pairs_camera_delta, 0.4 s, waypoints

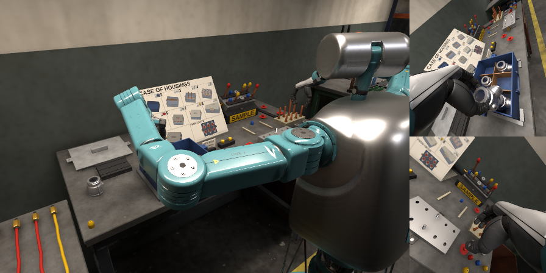R 460 -159 1220, 0 89 46, -56 -38 74, 45, tips 15 16 124, 21 77 126, 4 76 125. L -157 37 845, 0 88 47, -21 46 -86, 36, tips 15 -20 124, 21 -71 125, 3 -70 125. Base. Camera 1463, 0 -88 -47

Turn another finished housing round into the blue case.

R: position x=+0 y=+0 z=+0 grip=+1 thumb thumb_x=+0 thumb_y=+0 thumb_z=+0 index index_x=+0 index_y=+0 index_z=+0 middle middle_x=+0 middle_y=+0 middle_z=+0 | L: position x=+29 y=-15 z=+24 rotation rx=+0.1 ry=+22.5 rz=+11.5 grip=-14 thumb thumb_x=+2 thumb_y=-24 thumb_z=-6 index index_x=-1 index_y=+16 index_z=-4 middle middle_x=+1 middle_y=+6 middle_z=-2 | base forward=+0 left=+0 turn_left=+0.0
